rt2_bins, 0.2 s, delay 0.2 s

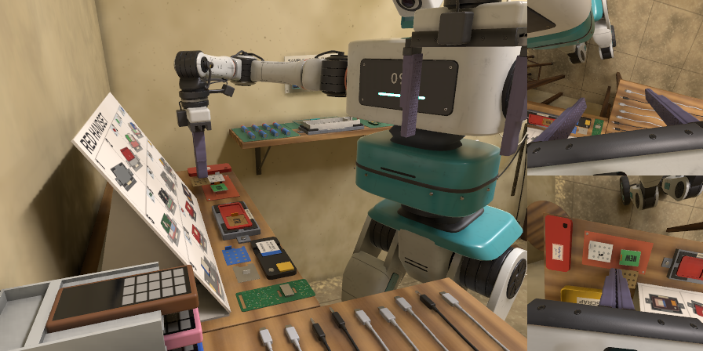R 386 -386 47, 0 0 -100, 36 93 0, 1. L 293 179 219, 0 0 -100, 0 100 0, 128. Base. Camera 819 423 358, -58 -74 -34, -78 62 -4

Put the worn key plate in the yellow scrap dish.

0 147 110 128 128 128 129 255 128 128 128 128 128 128 0 128 128 128
